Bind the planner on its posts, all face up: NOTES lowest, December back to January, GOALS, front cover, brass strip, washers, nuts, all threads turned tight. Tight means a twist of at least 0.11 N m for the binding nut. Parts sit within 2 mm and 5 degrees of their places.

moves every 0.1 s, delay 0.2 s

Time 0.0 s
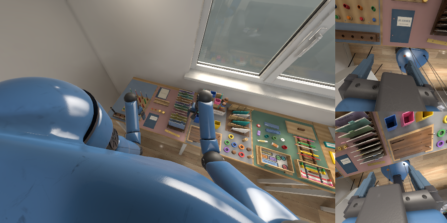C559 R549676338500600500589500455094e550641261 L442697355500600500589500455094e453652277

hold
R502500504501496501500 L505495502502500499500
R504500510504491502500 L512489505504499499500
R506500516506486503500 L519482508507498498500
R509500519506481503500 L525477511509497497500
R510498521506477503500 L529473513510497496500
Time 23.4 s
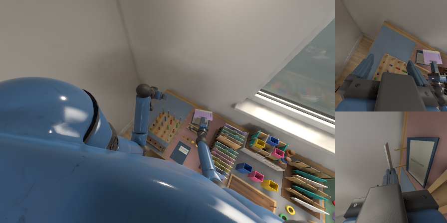C559 R574709354533524591493597477002e552651235 L485656371525582551594491467094e457652277

R501501501500500500500
hold
R500500500
hold
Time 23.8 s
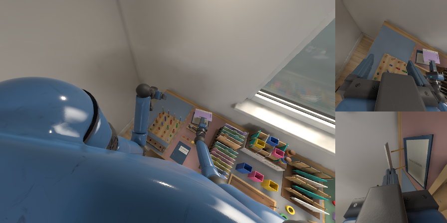C559 R575711355533524591492597477002e552651236 L485655371525582551594491467094e457652277

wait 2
R499500499
R498502498
R498506499
R499509500
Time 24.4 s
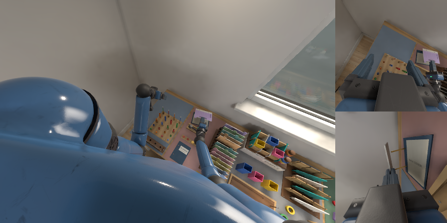C559 R574711355533524591492597477002e552651236 L485655371525582551594491467094e457652277

R499513500
R500516500499500501500
R500516500497500501500
R501515501495500501500
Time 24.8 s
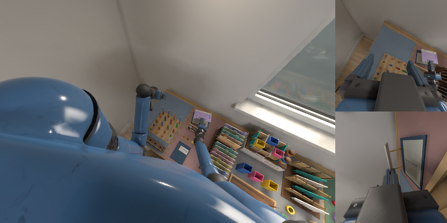C559 R574716355533524591492597477002e552649242 L485655371525582551594491467094e457652277

R501514501494500502500
R501512501494500502538
R500507501
hold
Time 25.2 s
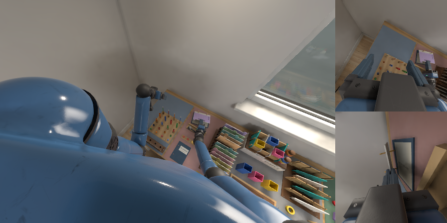C559 R574722355533532589489595470002e553648246 L485655371525582551594491467094e457652277

R500500500
hold
hold
hold
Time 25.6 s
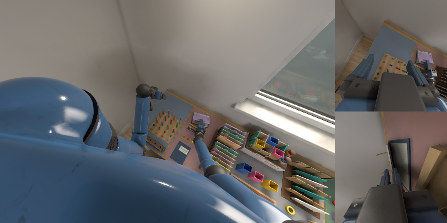C559 R574724355532533589489594469026e553647247 L485655371525582551594491467094e457652277

hold
R499500499
R498498495
R497496491
R495494484
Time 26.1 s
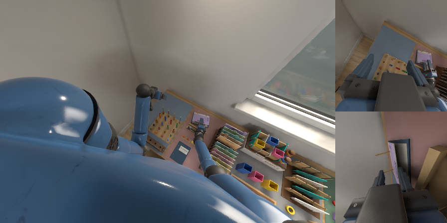C559 R574723354532533588489594468040e552648245 L485656371525582551594491467094e457652277

R492490479500499499474
R489484475498492493500
R487478474497484485500
R486474472496478478500
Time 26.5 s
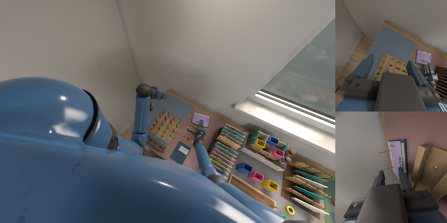C559 R571720348531534589491594467040e551652229 L485656371526582551594491467094e457652277

R485471470494474473500
R486469466493472470500
R487469463492471468500
R490471460491470467500
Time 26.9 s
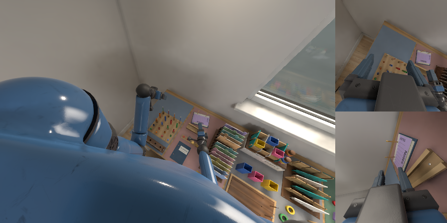C559 R564707333508536593542583464040e550652207 L485655371526582551594491467094e457652277

R495474458489470468500
R500478455487470468500
R505482453486470468500
R509486451484470469500
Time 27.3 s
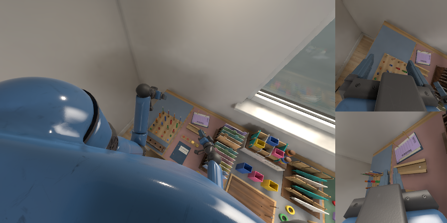C559 R561697317490550586583552480014e542649191 L485655371526582551594491467094e457652277

R513489449483471471500
R517493448481470472500
R519497449480470473500
R522501450479470475500
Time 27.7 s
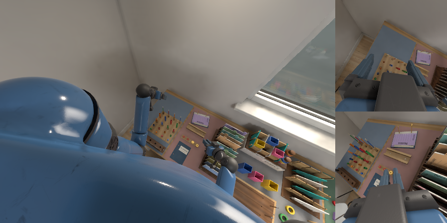C559 R565690295483575564598509515014e534647188 L485655371526582551594491467094e457652277

R523506452477470478500
R523509455476472482500
R523511460477474486500
R520512467480478489500
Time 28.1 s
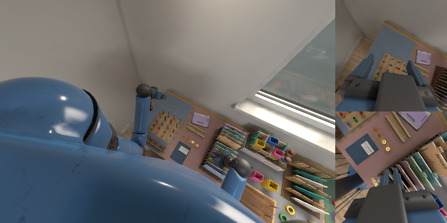C559 R573691273491595530580489559014e534648191 L485655371526582551594491467094e457652277

R516512474483484492500
R509510485489491496500
R503507495
hold
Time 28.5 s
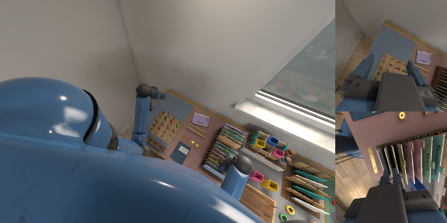C559 R580696260499600502558499581014e536649194 L485655371525582551594491467094e457652277

R501501500
hold
hold
R500507500
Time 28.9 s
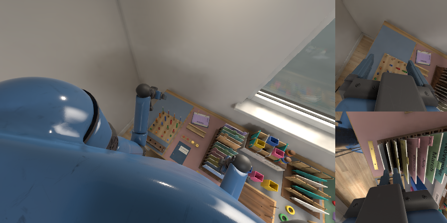C559 R580697259500600500557500582014e536649194 L485655371525582551594491467094e457652277

R500514500
R500518500
R500520500
R500516500
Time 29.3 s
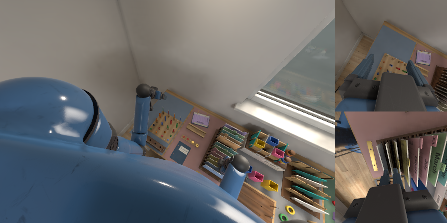C559 R580703259500600500557500582014e536649194 L485655371525582551594491467094e457652277

R500509500500500499486
R500504500
hold
hold
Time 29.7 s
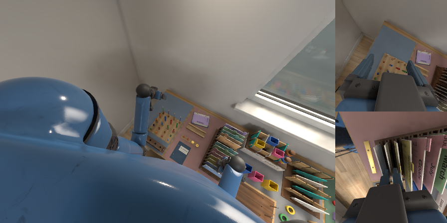C559 R580707259501600500557500582014e536649193 L485655371525582551594491467094e457652277

hold
hold
R500499500
R500494500
R500487500
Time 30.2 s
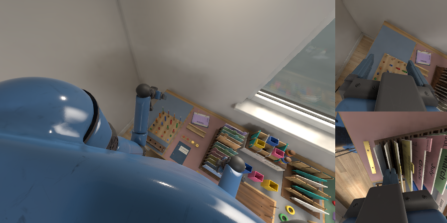C559 R580707259501600500557500582002e536649193 L485655371525582551594491467094e457652277

R500481500
R497476501501500501500
R486470509504500507500
R473466518508501512500
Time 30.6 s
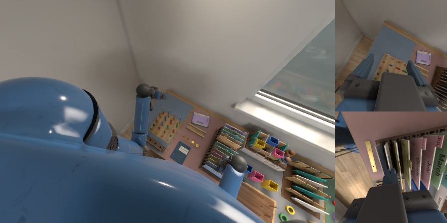C559 R580701259500600500557500582002e536649193 L485655371525582551594491467094e457652277

R465466526512506517500
R461468531514512521500
R465474535514521524500
R472482538512529525500
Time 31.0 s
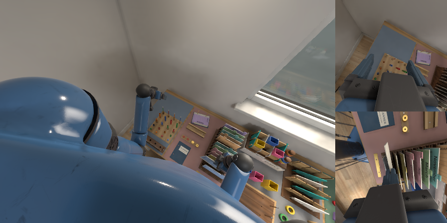C559 R568687269482597515563500578002e537649195 L485655371525582551594491467094e457652277

R481491543511535525500
R488498548511537525500
R496506553511538525500
R501513557511538525500
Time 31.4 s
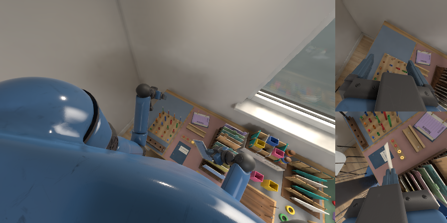C559 R558680286464581545588515544002e537649194 L485655371525582551594491467094e457652277

R506518559511538525500
R510522560511538525500
R512525560512538526500
R514526559512537527500
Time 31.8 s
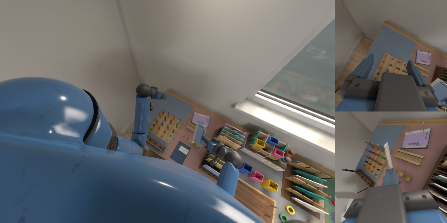C559 R559687311472559576589546497002e542650196 L485655371525582551594491467094e457652277

R516527555512535527500
R517527551512534528500
R517526545513534529500
R516524539513532530500
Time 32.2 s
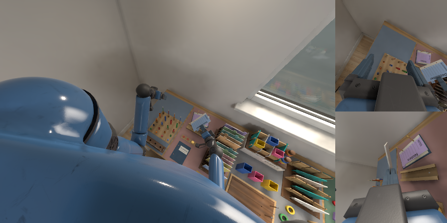C559 R566698336499536593553579470002e550653210 L485655371525582551594491467094e457652277

R515522531511527528500
R513518524509522524500
R509513514505513515500
R504508506
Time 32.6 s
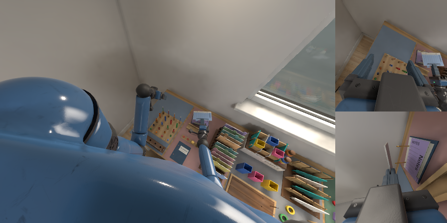C559 R573708353531524592497597476002e552652231 L485656371525582551594491467094e457652277

hold
hold
hold
R500500500
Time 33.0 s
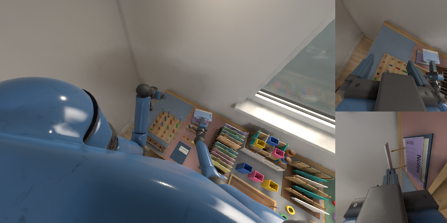C559 R574710355533524591492597477002e552651235 L485655371525582551594491467094e457652277

hold
hold
R499501500
R499504501
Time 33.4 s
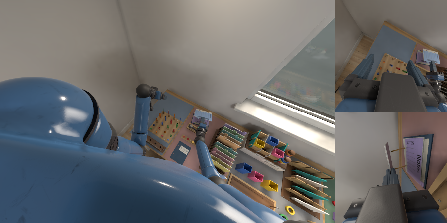C559 R575711355533524591492597477002e552651236 L485656371525582551594491467094e457652277

R500507501
R500509500
R500512500
R500515500499501500500
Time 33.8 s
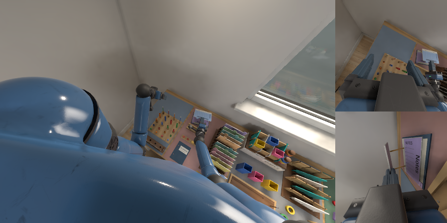C559 R574713355533524591492597477002e552650239 L485655371525582551594491467094e457652277

R500516501498501501500
R500515501497500501500
R501514501495500501500
R501513501495500502537
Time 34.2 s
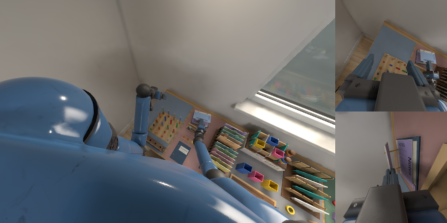C559 R574719355533526591491597476002e552648246 L485655371525582551594491467094e457652277

R500507500497500502500
hold
R500500500
hold
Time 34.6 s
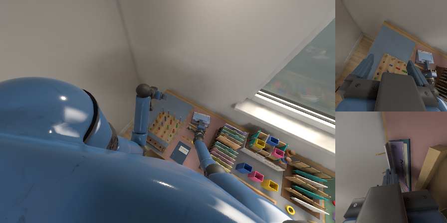C559 R574724355533532589489595470009e553647248 L485656371525582551594491467094e457652277

hold
hold
hold
R499500499
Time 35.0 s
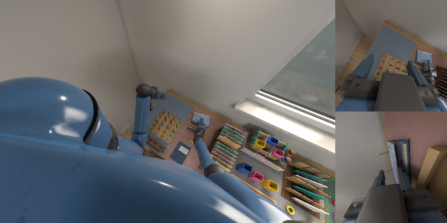C559 R574724356533532589489595470039e553647248 L485656371525582551594491467094e457652277

R498498495
R497496491
R495494484
R493491479500499498475
R491486478497492493500
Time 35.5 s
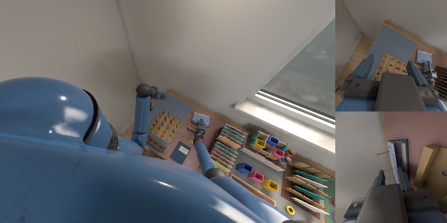C559 R573722352533532589489595470039e552649240 L485656371525582551594491467094e457652276

R490480481495484486500
R490474482494478479500
R491471482492474475500
R493469479490471472500
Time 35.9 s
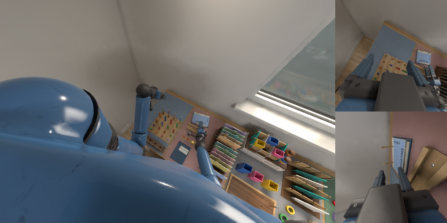C559 R569714343520534592514592463023e551653221 L485655371526582551594491467094e457652277

R496469477489469471500
R500469475489468470500
R504470472488468470500
R509474469487469471500
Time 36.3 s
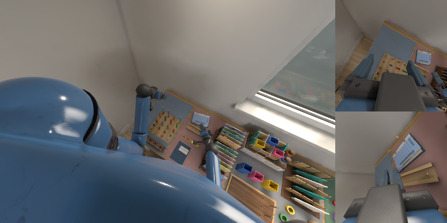C559 R567701333495547588567567468014e548652207 L485655371526582551594491467094e457652277

R514477467486469472500
R519479466485468472500
R523482466484468473500
R526486466483467474500
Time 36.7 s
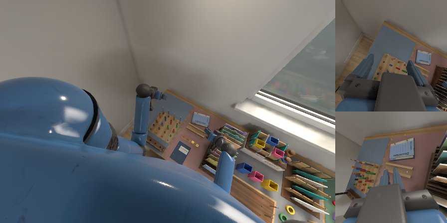C559 R573691318482570569596527498014e546652207 L485655371526582551594491467094e457652277

R529489468483467475500
R532493470482467477500
R534497472481468479500
R534501475480470482500
